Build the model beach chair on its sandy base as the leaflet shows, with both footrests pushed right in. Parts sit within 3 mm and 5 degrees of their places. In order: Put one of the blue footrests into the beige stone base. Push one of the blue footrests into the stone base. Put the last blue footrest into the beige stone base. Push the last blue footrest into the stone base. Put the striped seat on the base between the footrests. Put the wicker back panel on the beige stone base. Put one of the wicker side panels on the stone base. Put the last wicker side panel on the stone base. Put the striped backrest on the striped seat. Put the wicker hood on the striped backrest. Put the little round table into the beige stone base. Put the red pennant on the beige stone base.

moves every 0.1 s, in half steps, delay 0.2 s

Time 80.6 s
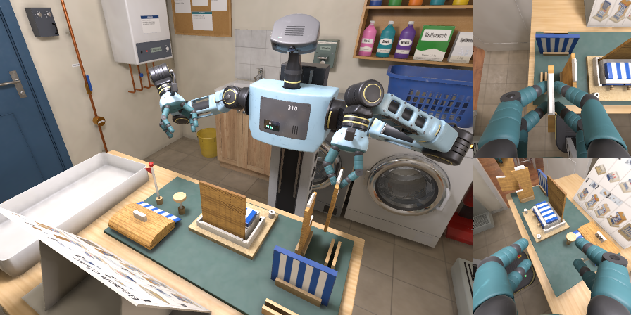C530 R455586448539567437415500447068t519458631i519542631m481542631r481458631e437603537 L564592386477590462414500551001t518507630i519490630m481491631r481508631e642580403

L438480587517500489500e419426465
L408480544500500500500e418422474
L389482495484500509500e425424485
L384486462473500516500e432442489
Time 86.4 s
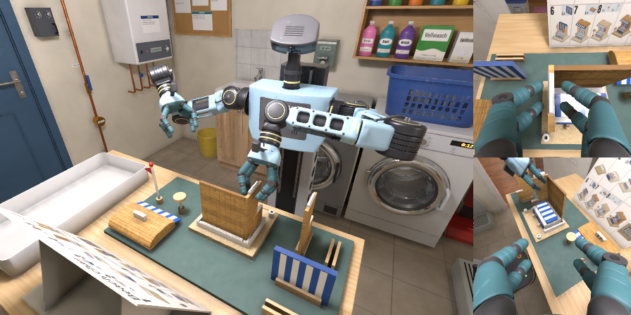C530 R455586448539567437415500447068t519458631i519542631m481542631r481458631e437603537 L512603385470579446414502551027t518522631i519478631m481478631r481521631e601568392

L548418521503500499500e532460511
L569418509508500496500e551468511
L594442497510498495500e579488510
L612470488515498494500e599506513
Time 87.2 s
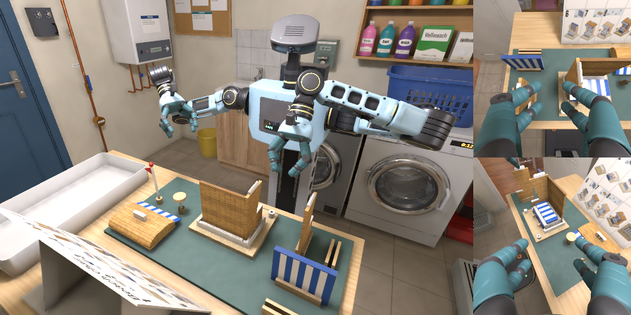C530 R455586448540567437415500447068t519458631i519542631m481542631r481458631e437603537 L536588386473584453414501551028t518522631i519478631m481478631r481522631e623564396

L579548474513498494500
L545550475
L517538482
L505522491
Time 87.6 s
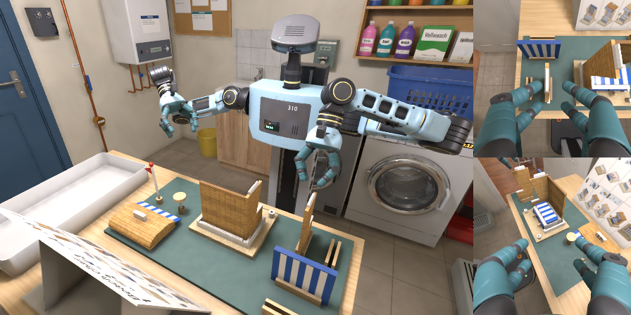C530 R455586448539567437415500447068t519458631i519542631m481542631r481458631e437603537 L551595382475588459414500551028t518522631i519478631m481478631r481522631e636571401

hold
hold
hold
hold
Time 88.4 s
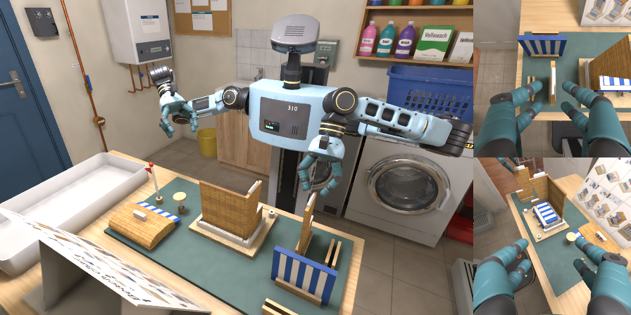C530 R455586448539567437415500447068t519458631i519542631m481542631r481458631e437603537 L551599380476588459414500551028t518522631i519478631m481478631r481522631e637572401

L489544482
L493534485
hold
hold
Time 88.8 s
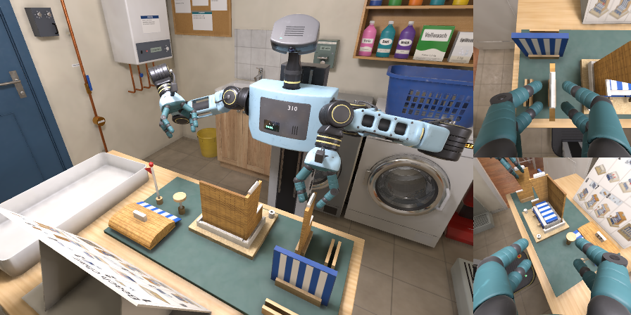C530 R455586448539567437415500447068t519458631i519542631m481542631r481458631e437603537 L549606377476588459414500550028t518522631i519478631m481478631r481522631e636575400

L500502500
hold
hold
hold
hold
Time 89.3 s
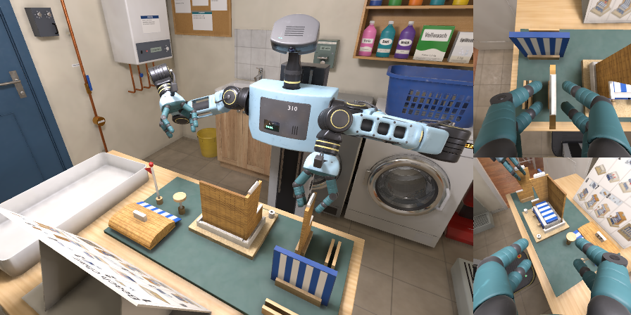C530 R455586448539567437415500447068t519458631i519542631m481542631r481458631e437603537 L548607377476588459414500551028t518522631i519478631m481478631r481522631e636575400

hold
L501498503
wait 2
Lt500496500i500504500m500505500r500495500
hold
Lt500496500i500504500r500495500
Lt500496500i500504500m500505500r500495500
Lt500496500i500504500r500495500
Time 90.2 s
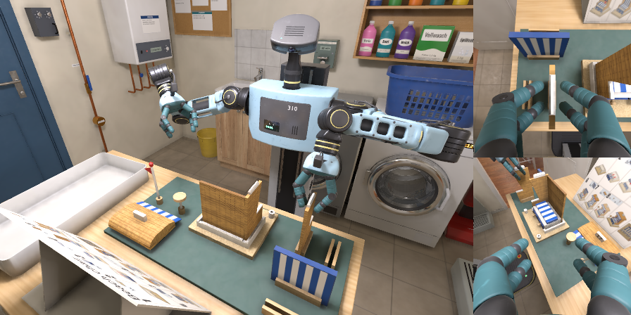C530 R455586448539567437415500447068t519458631i519542631m481542631r481458631e437603537 L548607377476588459414500551021t518518631i519481631m481482631r481518631e636575400

Lt500496500i500504500m500504500r500495500
Lt500496500i500504500m500505500r500495500
Lt500496500i500504500r500495500
Lt500496500i500504500m500505500r500495500
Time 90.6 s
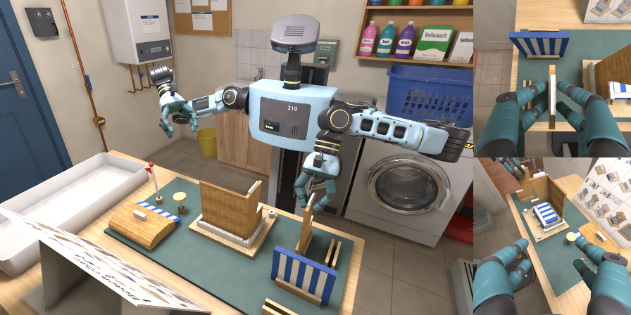C530 R455586448539567437415500447068t519458631i519542631m481542631r481458631e437603537 L548607377476588459414500551012t518513631i519486631m481487631r481512631e636575400

Lt500496500i500504500m500505500r500495500
Lt500495500i500504500m500499500r500500499
Lt500496498i500507497m500508496r500492496
Lt500488494i500519490m500521489r500479489
Lt500481489i500530481m500532481r500469481
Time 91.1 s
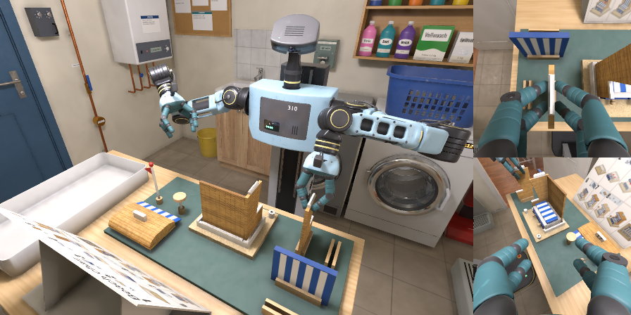C530 R455586448539567437415500447068t519458631i519542631m481542631r481458631e437603537 L548607377476588459414500551004t518509631i519489631m481489631r481509631e636575400

Lt500480488i500531480m500533479r500467479
hold
Lr500468479
Li500531480
hold
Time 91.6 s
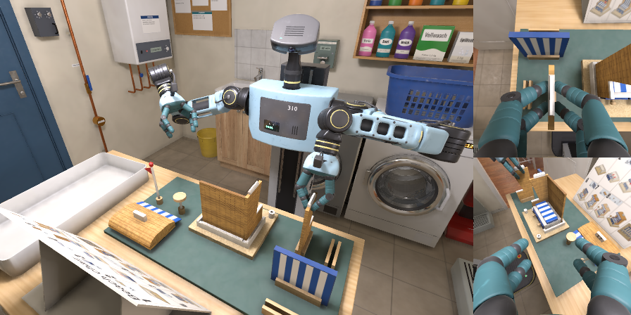C530 R455586448539567437415500447068t519458631i519542631m481542631r481458631e437603537 L548607377476588459414500551001t518508630i519490630m481490631r481508631e636575400

hold
L501486503
L501474503
L501456503
L498442506503500499500
L485422520508500494500e461464484
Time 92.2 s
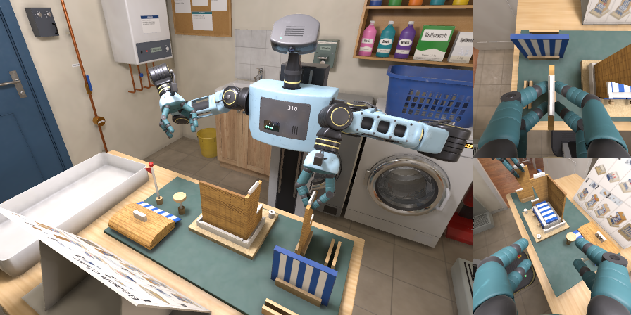C530 R455586448539567437415500447068t519458631i519542631m481542631r481458631e437603537 L548604377476588459414500550001t518508630i519490630m481490631r481508631e636574400

L467406539518500489500e428444477
L445406566529500483500
L428416585537500479500e376424478
L416428596538500477500e370410495
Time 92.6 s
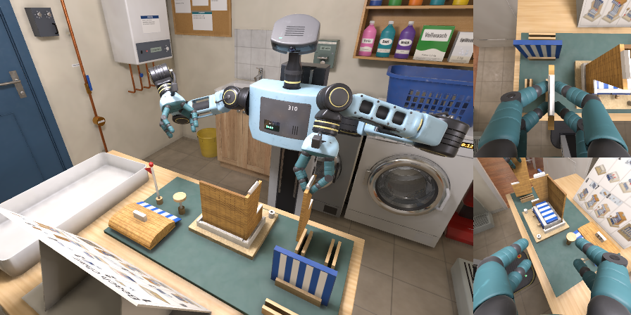C530 R455586448539567437415500447068t519458631i519542631m481542631r481458631e437603537 L544591382480592467414500550001t518508630i519490630m481490631r481508631e626567397

L407436597535500478500e374398516
L397448589527500484500e378406528
L386460577e376426533
L375480562499500502500
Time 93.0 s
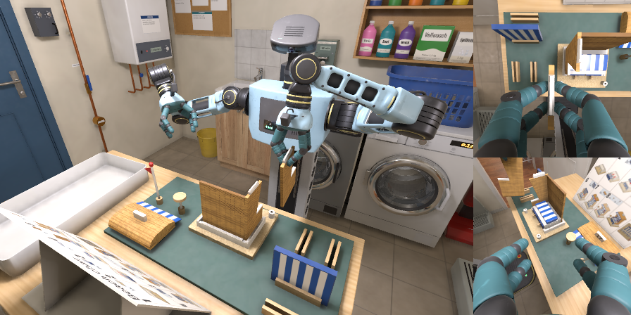C530 R455586448539567437415500447068t519458631i519542631m481542631r481458631e437603537 L530581397492599486414501551001t518508630i519490630m481490631r481508631e606552397

L365498546485500512500
L361512534473500518500
L359520527467500522500
L359524523462500525500
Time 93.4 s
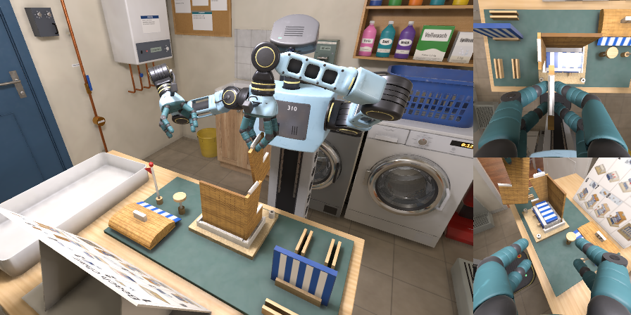C530 R455586448539567437415500447068t519458631i519542631m481542631r481458631e437603537 L509579405491598482414501550001t518508630i519490630m481490631r481508631e587545403

L362528520461500527500
L380542511464502524500
L404556501469502521500
L443560489
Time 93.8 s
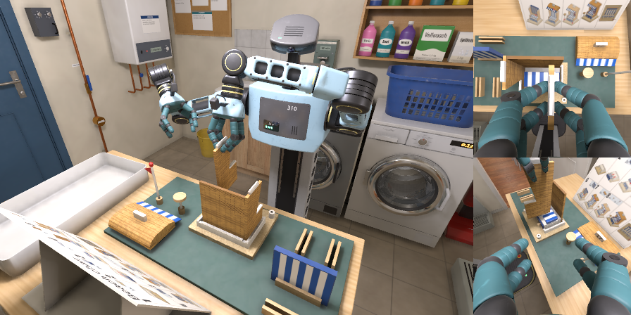C530 R455586449539567437415500447068t519458631i519542631m481542631r481458631e437603537 L486583408480591464413501550001t518508630i519490630m481490631r481508631e571545410

L476554483488502511500
L496536486
hold
hold
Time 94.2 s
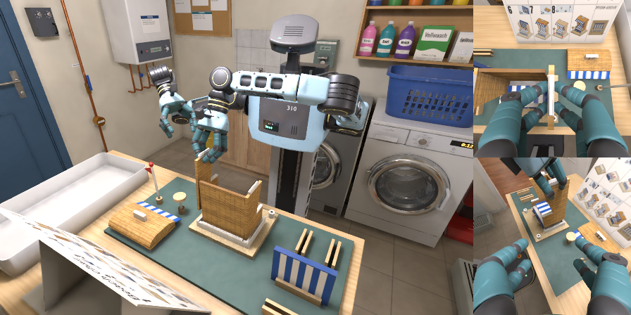C530 R455586448539567437415500447068t519458631i519542631m481542631r481458631e437603537 L479592406475586456413500550001t518508630i519490630m481490631r481508631e567548411

hold
hold
hold
hold
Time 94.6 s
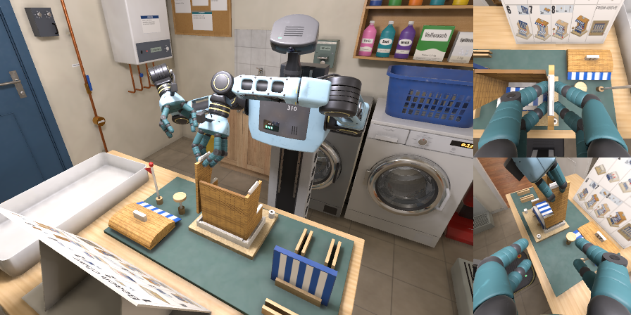C530 R455586448539567437415500447068t519458631i519542631m481542631r481458631e437603537 L479593406474586456414500550001t518508630i519490630m481490631r481508631e567548410

hold
hold
L506498502
hold
L504498499
Lt500482490i500531479m500532478r500469479
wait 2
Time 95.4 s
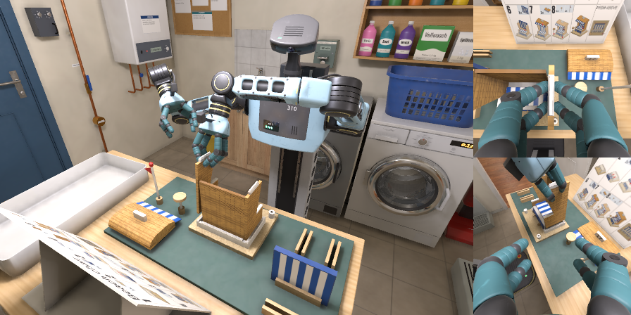C530 R455586448539567437415500447068t519458631i519542631m481542631r481458631e437603537 L479593406474586456414500550001t518508630i519490630m481490631r481508631e567548410

L507512498501498498500
L512526496499498496500
L512534496
L511532498
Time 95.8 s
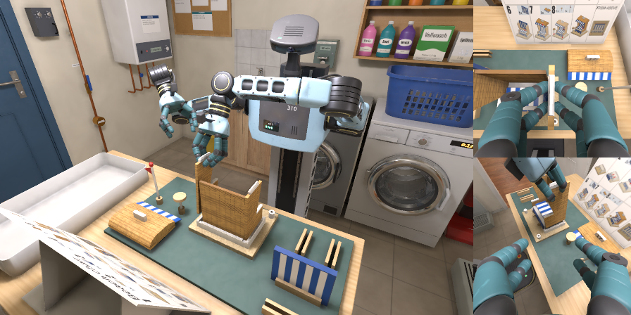C530 R455586448539567437415500447068t519458631i519542631m481542631r481458631e437603537 L479594406475586456413500550001t518508630i519490630m481490631r481508631e567549410

L508522503
L507516505503500499500
L502516501505500498500
L500520494508500496500
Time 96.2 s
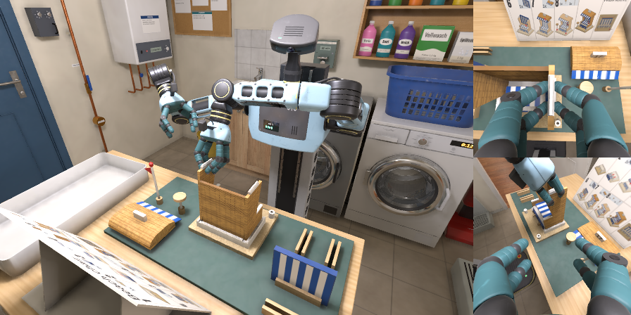C530 R455586448539567437415500447068t519458631i519542631m481542631r481458631e437603537 L480599405476586455413502550001t518508630i519490630m481490631r481508631e567550409

L497524490
L497526490505500498500
L499518496
L501510498503500499500
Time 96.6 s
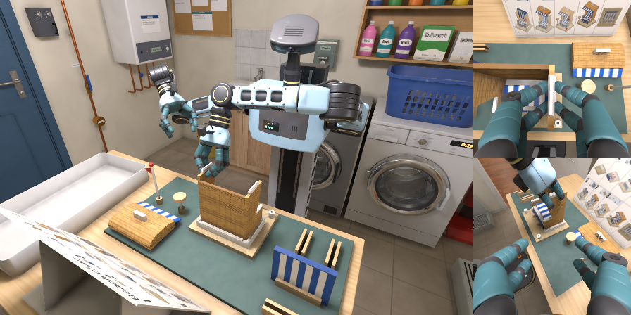C530 R455586448539567437415500447068t519458631i519542631m481542631r481458631e437603537 L480602404478588458413502550001t518508630i519490630m481490631r481508631e566552408

hold
hold
hold
Lt500486493i500524486m500526485r500475486
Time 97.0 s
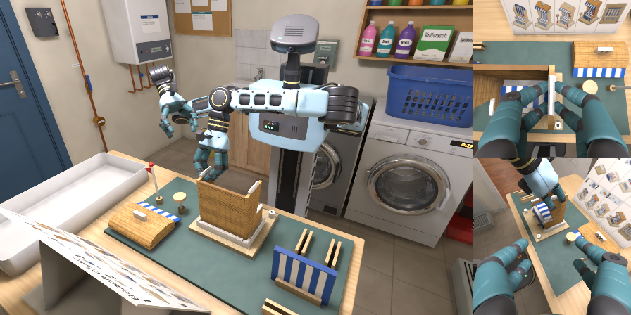C530 R455586449539567437415500447068t519458631i519542631m481542631r481458631e437603537 L479604404478589459413502550001t519508630i519490630m481490630r481508631e566553408

Lt500495498i500509496m500509496r500491496
Lt500501500i500499500m500499500r500501500
Lt500503500i500497500m500497500r500503500
Lt500505500i500495500m500495500r500505500
Lt500510500i500491500m500491500r500511500
Lt500509501
Lt500505501i500496501m500495500r500506500
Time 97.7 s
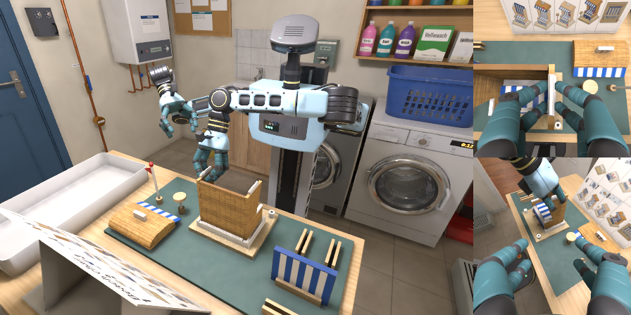C530 R455586448539567437415500447068t519458631i519542631m481542631r481458631e437603537 L479604404478589459413502550011t519513630i519486630m481486631r481512631e566553408

Lm500499500
hold
hold
hold
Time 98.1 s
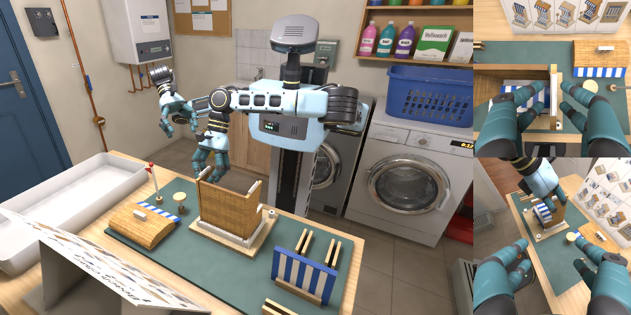C530 R455586448539567437415500447068t519458631i519542631m481542631r481458631e437603537 L479604404478589459413502550023t519520631i519480631m481480631r481520631e566553408

L508480507t500506500i500495500m500495500r500505500
L512458515
L520428515501504498500t500504500
L526408511501510496500
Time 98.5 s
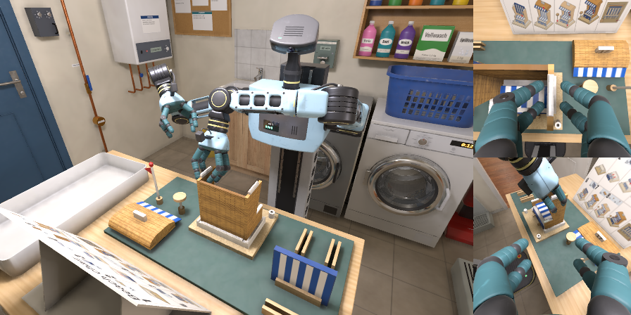C530 R455586448539567437415500447068t519458631i519542631m481542631r481458631e437603537 L480603404478589459413502550028t519523631i519478631m481478631r481522631e566552408

L538398488503522492500
L549400464504534489500
L558414442505542487500
L562428432505546485500
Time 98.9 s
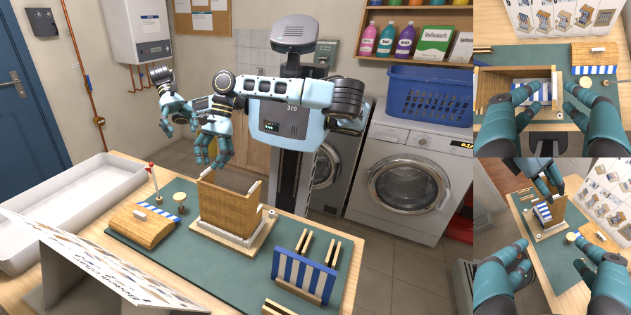C530 R455586449540567437415500447068t519458631i519542631m481542631r481458631e437603537 L484589405478590461417503556033t519525631i519475631m481475631r481525631e572547408

L560454432505548485500
L560476432504548482500e549508475
L558500431504550482500e547516474
L560518430504548482500
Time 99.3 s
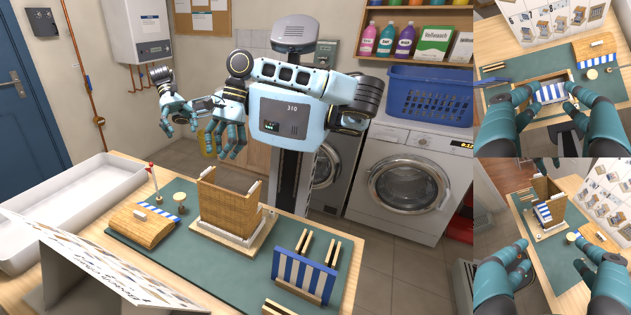C530 R455586448539567437415500447068t519458631i519542631m481542631r481458631e437603537 L493578395476592470434507575033t519525631i519475631m481475631r481525631e581547403

L560528432506548483500
L560532432505548485500
L560532432505548485500
L560534432503550484500
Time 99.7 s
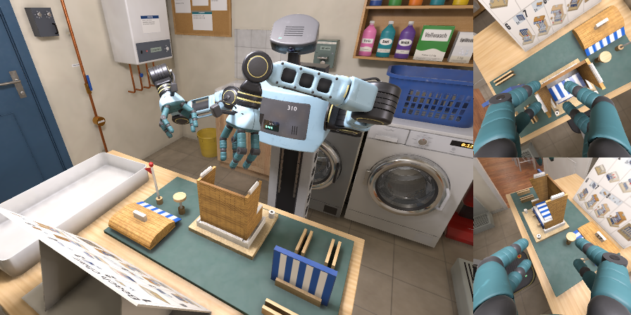C530 R455586448539567437415500447068t519458631i519542631m481542631r481458631e437603537 L502581384478595479458510590033t519525631i519475631m481475631r481525631e588551399

L560534432503548484500
L560534432504548482500
L560534432506548483500
L558534431506548483500
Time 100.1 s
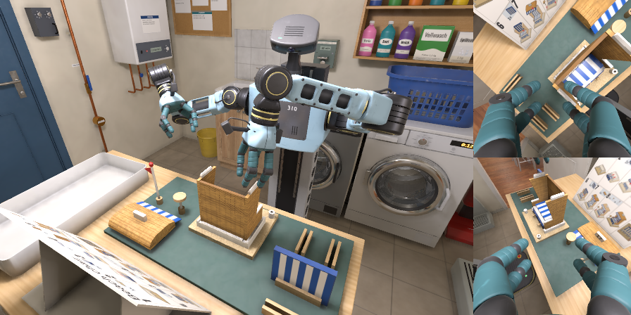C530 R455586448539567437415500447068t519458631i519542631m481542631r481458631e437603537 L511586373482597487484510598033t519525631i519475631m481475631r481525631e593556396

L558534431503550484500
L557532433503550484500
L559532434503550484500
L559534434503548484500
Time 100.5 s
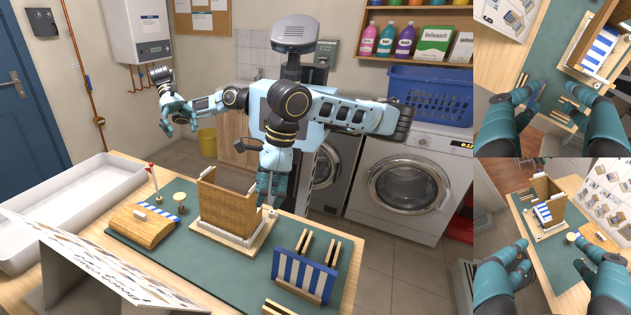C530 R455586448539567437415500447068t519458631i519542631m481542631r481458631e437603537 L520592362488599494512507599033t519525631i519475631m481475631r481525631e594560394

L559542434503548484500
L555550439503546484500
L542558453502534488500
L527562471501522492500
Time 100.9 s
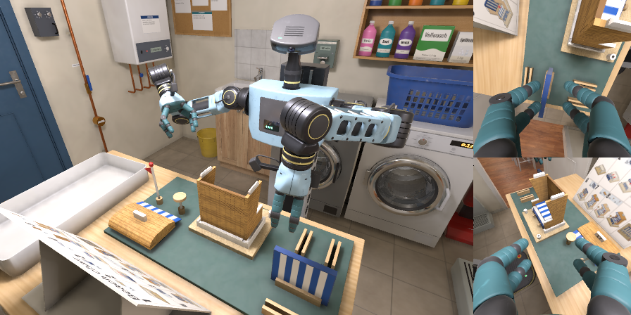C530 R455586448539567437415500447068t519458631i519542631m481542631r481458631e437603537 L529598351496600499539503592033t519525631i519475631m481475631r481525631e592563394

L515548488
hold
L504508501
hold
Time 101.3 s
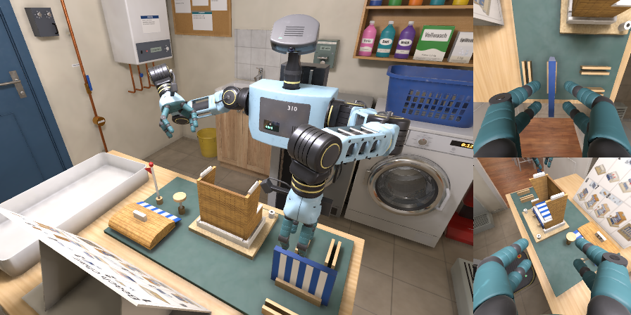C530 R455586448539567437415500447068t519458631i519542631m481542631r481458631e437603537 L533607346500600500550500587033t519525631i519475631m481475631r481525631e592566393

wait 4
L501500503
hold
hold
L501514503
L501530503
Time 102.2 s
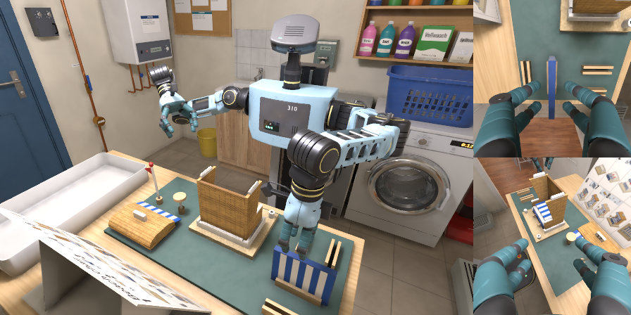C530 R455586448539567437415500447068t519458631i519542631m481542631r481458631e437603537 L533608346500600500550500586033t519525631i519475631m481475631r481525631e592566393

L501546503
L504554501
L504550501
L504540501
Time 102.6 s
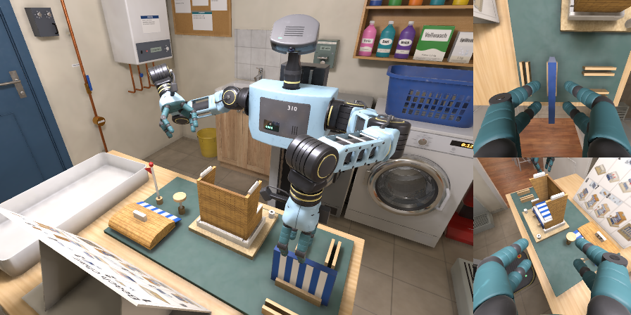C530 R455586448539567437415500447068t519458631i519542631m481542631r481458631e437603537 L533613346500600500550500586033t519525631i519475631m481475631r481525631e593569392

hold
L501510503
hold
hold
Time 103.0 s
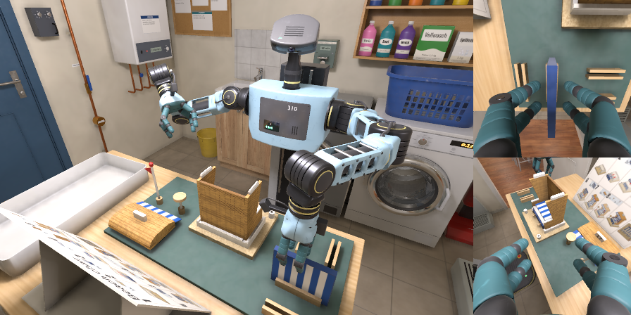C530 R455586448539567437415500447068t519458631i519542631m481542631r481458631e437603537 L533619346500600500550500587033t519525631i519475631m481475631r481525631e594571392

hold
Lt500495500i500506500m500505500r500495500
hold
Lt500495500i500506500m500505500r500495500
Lt500495500i500506500m500505500r500495500
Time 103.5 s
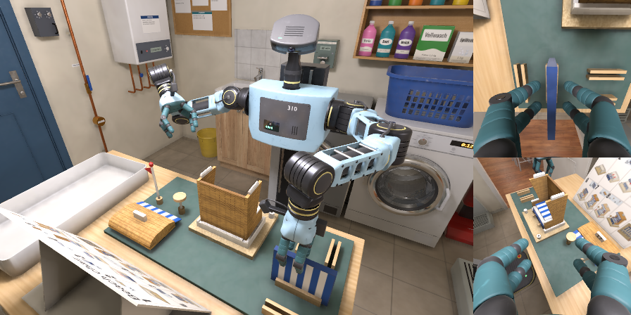C530 R455586448539567437415500447068t519458631i519542631m481542631r481458631e437603537 L533619346500600500550500587028t519522631i519478631m481477631r481523631e594571392

Lt500495500i500506500m500505500r500495500
Lt500495500i500506500m500505500r500495500
Lt500495500i500506500m500505500r500495500
Lt500495500i500506500m500505500r500495500
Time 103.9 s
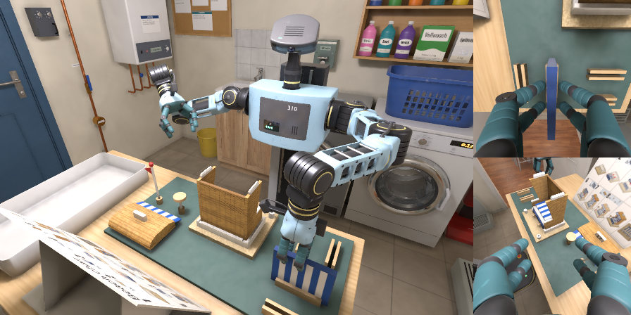C530 R455586448539567437415500447068t519458631i519542631m481542631r481458631e437603537 L533619346500600500550500586015t519516631i519485631m481483631r481517631e594571392

Lt500500499i500501499m500505500r500495500
Lt500495498i500508497m500505498r500494498
Lt500486494i500521489m500518491r500482491
Lt500479490i500532482m500529483r500470483
Lt500477488i500535478m500532480r500468480
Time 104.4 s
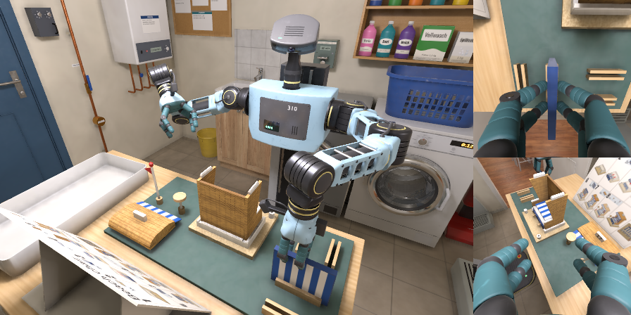C530 R455586448539567437415500447068t519458631i519542631m481542631r481458631e437603537 L533619346500600500550500587010t519513631i519487632m481487631r481513631e594571392

hold
hold
L502486501
L501474503
L501456503
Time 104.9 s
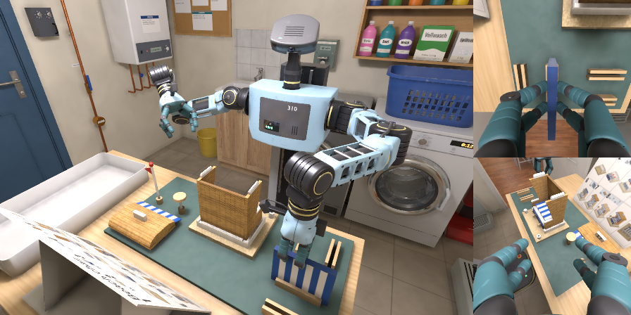C530 R455586448539567437415500447068t519458631i519542631m481542631r481458631e437603537 L533619346500600500550500586007t519512630i519488631m481488631r481512631e594571392

L501440504
L497412508
L492388516
L483372526497500501500
